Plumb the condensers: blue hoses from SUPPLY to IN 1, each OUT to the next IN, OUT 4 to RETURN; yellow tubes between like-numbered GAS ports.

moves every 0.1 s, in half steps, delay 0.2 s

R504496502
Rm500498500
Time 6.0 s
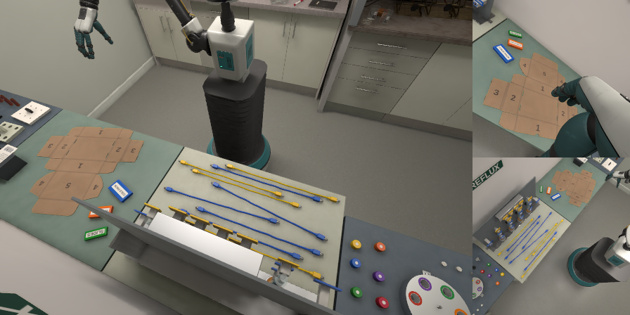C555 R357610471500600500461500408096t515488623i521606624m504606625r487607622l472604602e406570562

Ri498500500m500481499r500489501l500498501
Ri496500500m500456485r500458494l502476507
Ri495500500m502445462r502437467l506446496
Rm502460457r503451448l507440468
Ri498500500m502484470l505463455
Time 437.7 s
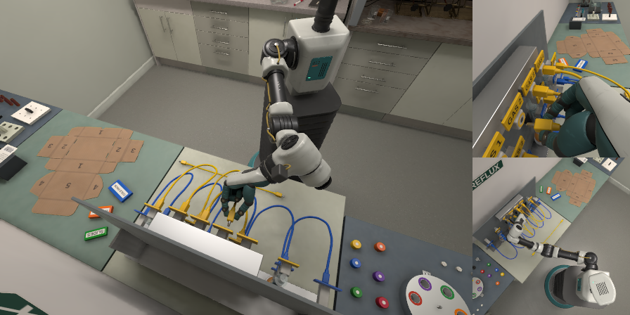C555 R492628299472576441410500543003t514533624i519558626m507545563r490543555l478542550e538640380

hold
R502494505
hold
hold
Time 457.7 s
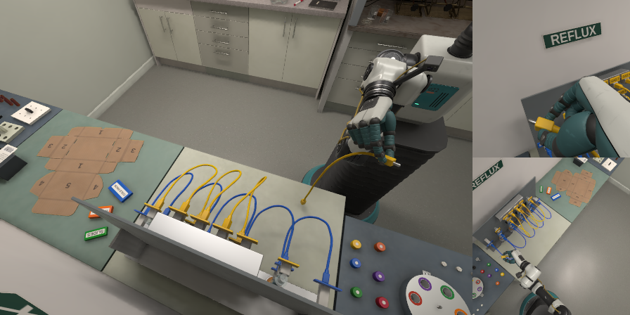C555 R577594316514553416413466464004t517533624i516559625m507545563r490543556l478542551e603658367

R496510520508540492500t502520493i504480492
R494524524509538491500t502523491i504478490
R494536524508536486500t502525489i504475488
R490546522509536484500t502528488i502472486
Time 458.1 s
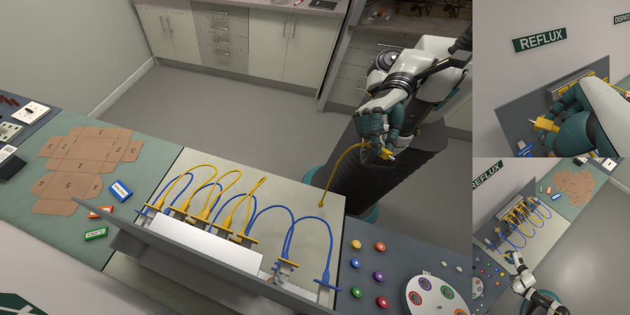C555 R574593319493557418405471487003t517534624i518559625m507545563r490543556l478542551e618650357

R480558511510534483500t503527488
R469566495510532483500
R455572474512528483500t503525490i504476489
R445572456512522483500t502516494i502483493m500500499r500500499
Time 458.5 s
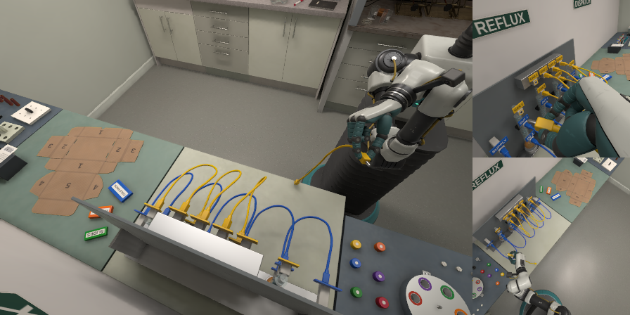C555 R570605322481564426402483510003t517534624i516558625m507545563r490543556l478542551e625653357

R439568445511520485500t502511497i502488496
R437566439509518489500t502513495i502487495
R439564440510516491500
R436562441510516491500t501517494i503484494
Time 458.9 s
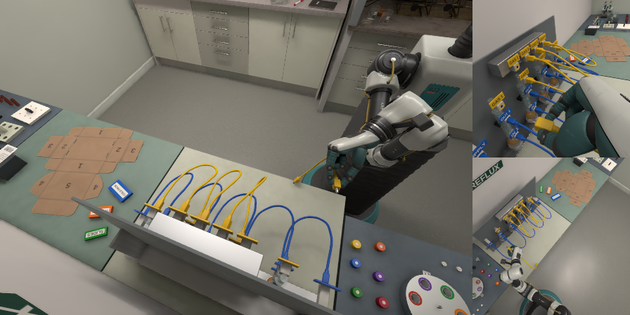C555 R557621313477572435404493526004t517533624i516559625m507545562r490543555l478542551e619659361

R436560441509516491500t501520493i504481492
R434560440509514491500t501523492i504478491
R441554441508512492500t501525490i503475489
R446544443507510494500t502528488i503472486
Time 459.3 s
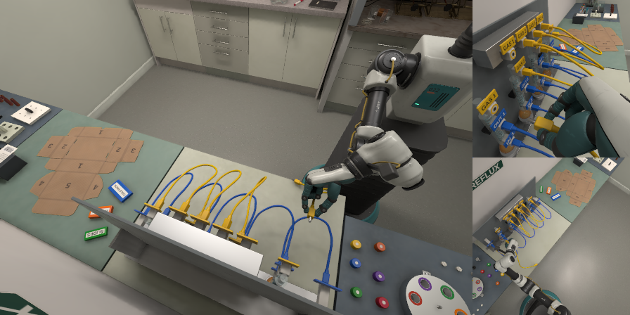C555 R543636300475579444407497537003t518534624i518559625m507545562r490543555l478542551e611658363

R464526447
R479510454
R489500465
R495494476
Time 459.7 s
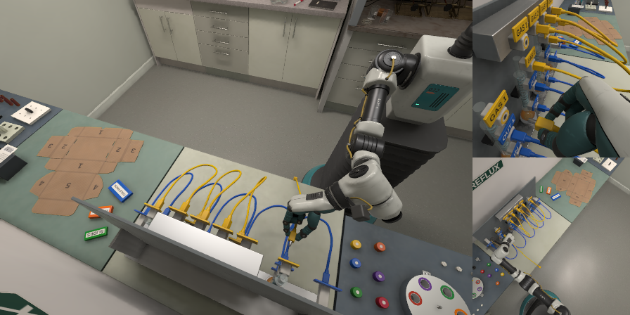C555 R532645288475582449409499542003t517534624i516559625m507545562r490543555l478542551e606648360

R500494489t503524490i505476489
Rt502516494i503483493
Rt501511497i502488496
hold
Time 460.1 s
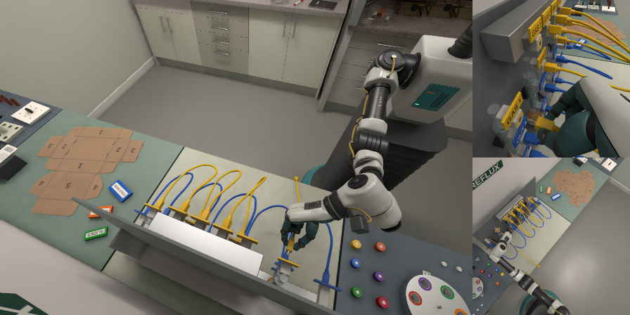C555 R530646284475582448409499542003t517534624i516559625m507545562r490543555l478542551e606642358

hold
Rt501513496
hold
hold
